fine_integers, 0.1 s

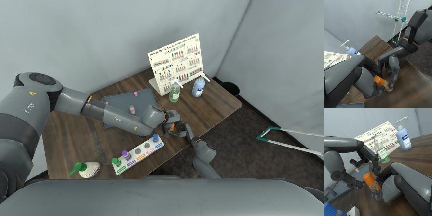R 421 -64 39, 24 88 -40, 97 -26 1, 21, tips 16 27 124, 25 66 125, 6 64 125, -14 43 56. L 419 -59 89, 1 1 -100, -56 83 0, 36, tips 17 -20 123, 26 -72 124, 6 -72 124, -13 -40 67. Base. Head 0 57. Camera 120 0 727, 55 0 -84, 0 -100 0
42140,-6389,3941,-17307,-13373,-11404,2128,1643,2709,12368,2519,6568,12534,560,6405,12457,-1359,4304,5600,41913,-5895,8893,-9150,29892,29,3563,1683,-2032,12303,2587,-7245,12412,560,-7245,12434,-1311,-4031,6651,0,0,0,-17,9941

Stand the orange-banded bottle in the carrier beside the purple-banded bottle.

42158,-6374,3896,-17291,-13384,-11392,671,2150,6417,10841,2322,4496,11811,560,4581,11637,-1339,4315,5602,41940,-5940,8844,-9081,29894,4,3558,1725,-2019,12306,2594,-7314,12403,560,-7267,12440,-1315,-4030,6662,-9,5,-1,-23,9934
